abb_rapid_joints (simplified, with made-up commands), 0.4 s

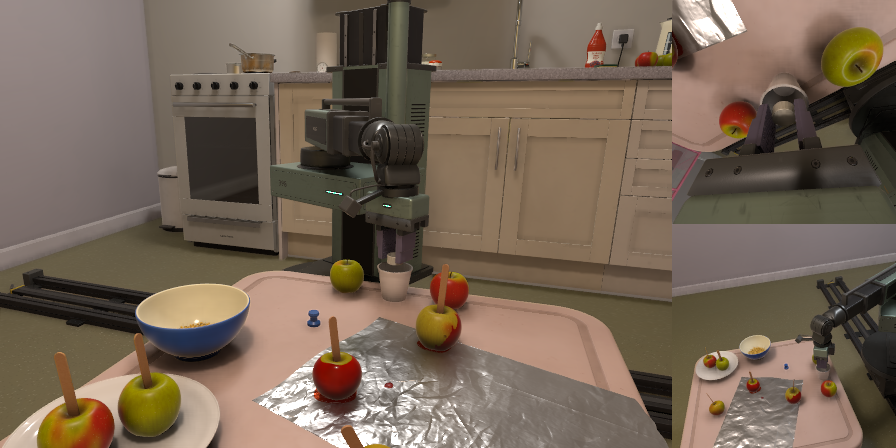R joints -57 91 91 0 -90 57, 364 490 84, 0 0 -100, 0 -100 0, 27. Torso joints 247. Base. Camera 996 957 337, -70 -67 -25, -70 72 0
MoveAbsJ [-57.3,90.7,90.7,0.2,-90.0,57.2], v10, fine, tool0;
g_MoveTo 26.7;
Set_torso [247.4];
Set_base [0.0,0.0,0.0];

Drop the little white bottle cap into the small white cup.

g_MoveTo 37.7;
Set_base [0.1,-0.1,0.0];
